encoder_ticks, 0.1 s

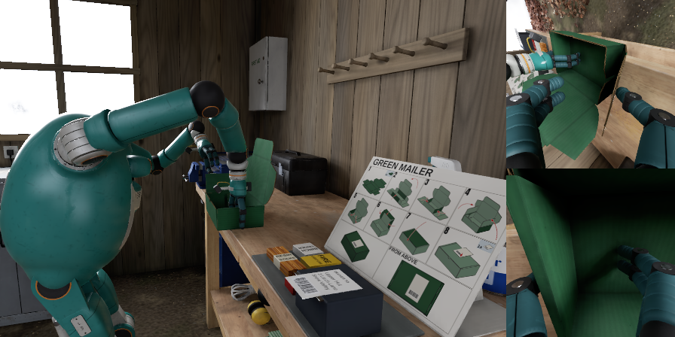R joints 120 45 -118 97 111 -55 -26, 476 -108 20, 2 -1 -100, 1 100 -1, 73, tips 0 -45 146, 12 44 146, -12 45 146. L joints 45 52 -5 117 93 -88 -33, 438 150 159, 18 -70 -69, 1 71 -71, 71, tips 0 44 145, 12 -44 147, -12 -44 146. Torso joints 469. Base. Camera 187 -1156 375, 31 94 -16, 95 -31 1
3408,2558,708,3155,3315,1427,1753,73,0,-45,146,12,44,146,-12,45,146,2558,2638,1996,3382,3107,1052,1674,71,0,44,145,12,-44,147,-12,-44,146,469,0,0,2048

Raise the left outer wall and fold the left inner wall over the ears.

3410,2540,698,3151,3304,1425,1772,78,0,-46,146,12,53,148,-12,46,146,2512,2656,2046,3353,3131,1034,1605,71,0,45,145,12,-44,147,-12,-44,146,467,0,0,2048
